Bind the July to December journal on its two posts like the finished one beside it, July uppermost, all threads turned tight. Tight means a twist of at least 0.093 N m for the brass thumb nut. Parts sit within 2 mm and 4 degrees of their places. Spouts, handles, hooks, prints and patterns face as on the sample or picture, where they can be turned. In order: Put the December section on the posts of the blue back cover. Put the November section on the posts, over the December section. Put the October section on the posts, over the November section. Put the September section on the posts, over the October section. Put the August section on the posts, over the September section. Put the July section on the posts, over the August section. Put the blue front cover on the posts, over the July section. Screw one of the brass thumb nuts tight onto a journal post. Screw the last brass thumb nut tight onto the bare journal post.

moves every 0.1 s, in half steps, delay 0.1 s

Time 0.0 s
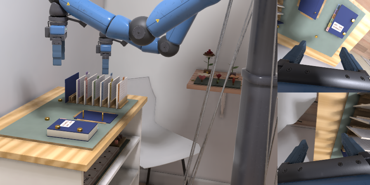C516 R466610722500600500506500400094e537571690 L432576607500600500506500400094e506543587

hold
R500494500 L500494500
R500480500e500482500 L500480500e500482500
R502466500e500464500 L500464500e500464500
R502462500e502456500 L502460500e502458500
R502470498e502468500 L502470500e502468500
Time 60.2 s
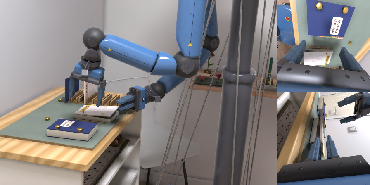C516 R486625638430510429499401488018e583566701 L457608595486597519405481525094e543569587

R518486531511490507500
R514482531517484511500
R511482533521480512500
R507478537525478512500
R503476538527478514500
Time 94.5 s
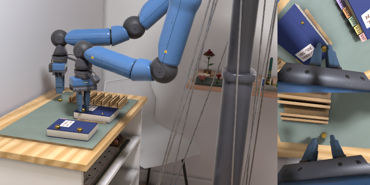C516 R420625678500600500501500400036e498552686 L452627623500600500407500464017e526576593

L502500500500610500500
L502500500500610500500
L502500500500608500500
L502500500500610500500
L502500500500610500500
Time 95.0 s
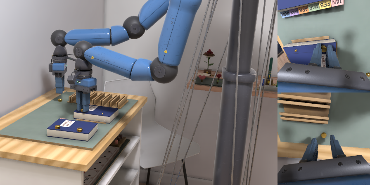C516 R420625678500600500501500400036e498552686 L452627623500600500422500562017e526576593

L502500500500608500500
L502500500500600500500
L502500500500584500500
L502500500500550500500
hold
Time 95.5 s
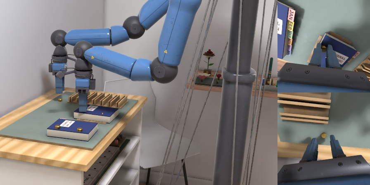C516 R420625678500600500501500400036e498552686 L452627623500600500505500600017e526576593

L500500500500502500500
hold
L500500500500498500510
L500500500500490500500
L500500500500476500500
L500500500500446500500
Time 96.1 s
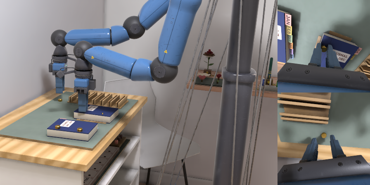C516 R420625678500600500501500400036e498552686 L452627623500600500510500600024e526576593

L502498500500416500500
L502498500500398500500
L500498500500392500500
L500500500500390500500
L500500500500390500500
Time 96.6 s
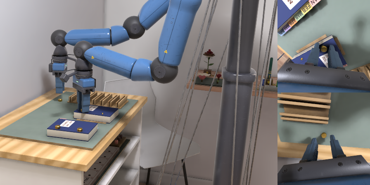C516 R420625678500600500501500400036e498552686 L452627623500600500437500577027e526576593

L500500500500390500500
L500498500500390500500
L500498500500392500500
L500500500500392500500
L500500500500390500500
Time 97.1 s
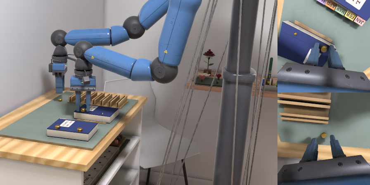C516 R420625678500600500501500400036e498552686 L452627623500600500401500484027e526576593

L500498500500390500500
L502498500500390500500
L502500500500390500500
L500500500500390500500
L500498500500390500500
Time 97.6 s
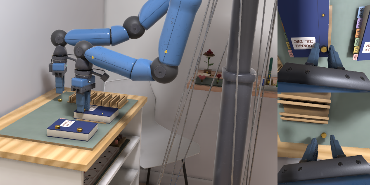C516 R420625678500600500501500400036e498552686 L452627623500600500464500407027e526576593

L500498500500390500500
L500500500500390500500
L500500500500392500500
L500500500502390500500
L500498500502390500500
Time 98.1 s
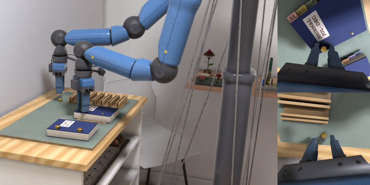C516 R420625678500600500501500400036e498552686 L452627623500600500563500422027e526576594

L502498498500390500500
L502500500500390500500
L500500500500392500500
L500498500500390500500
L500498500500392500500
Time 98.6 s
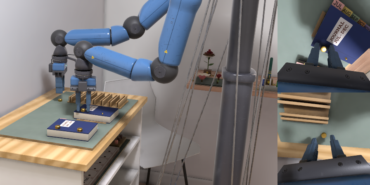C516 R420625678500600500501500400036e498552686 L452627623500600500599500515027e526576593

L500500500500400500500
L500500500500418500473
hold
L500500500500506500500
L500500500500552500500
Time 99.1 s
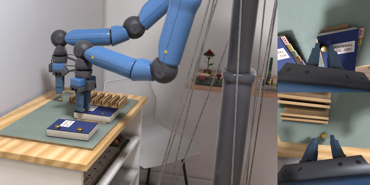C516 R420625678500600500501500400036e498552686 L452626623500600500560500580017e526576593

L502500500500586500500
L502500500500602500500
L502500500500608500500
L500500500500610500500
L502500500500610500500
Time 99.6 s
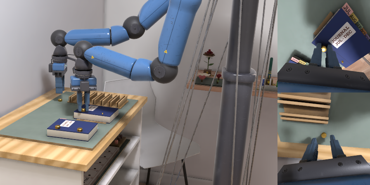C516 R420625678500600500501500400036e498552686 L452626623500600500599500516016e526576593

L502500500500610500500
L500500500500610500500
L500500500500610500500
L500500500500610500500
L500500500500610500500
